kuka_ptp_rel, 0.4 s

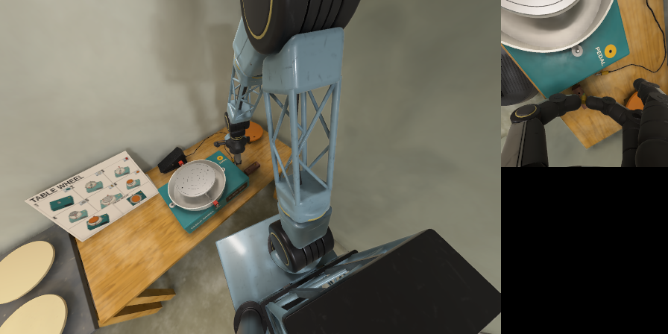R joints -2 18 -1 133 4 17 7, 572 17 935, 21 2 -98, 96 -17 20, 6, tips 0 -18 158, 30 94 176, 0 12 160, -30 107 171. Torso joints 485. Camera 7 174 1627, 54 -23 -81, -40 -92 0

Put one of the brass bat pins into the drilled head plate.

PTP_REL {A1 -12.13, A2 1.17, A3 -2.35, A4 -3.75, A5 -2.72, A6 7.35, A7 12.65}
GRIP(0.0)
